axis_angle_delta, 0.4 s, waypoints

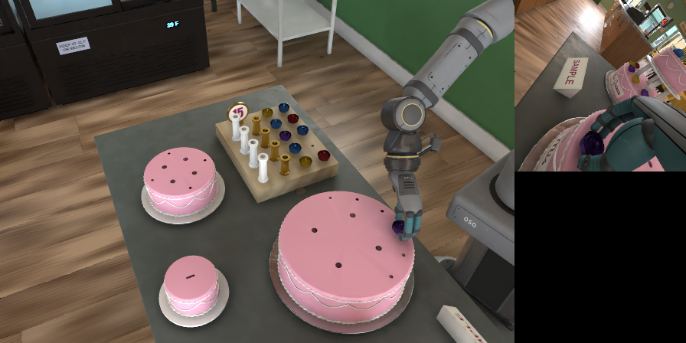R 339 -106 880, 3 0 -100, 57 82 2, 31, tips 13 18 105, 20 61 106, 5 62 105. Base. Camera 885 158 1571, -42 -57 -70, -79 61 -2

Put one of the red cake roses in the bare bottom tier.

position: -0.5 -2.1 2.5; rotation: -0.15 0.86 -0.48 2.0; gripper: 3.8; thumb: 0.0 -0.4 0.0; index: 0.0 0.4 0.0; middle: 0.0 0.3 0.0
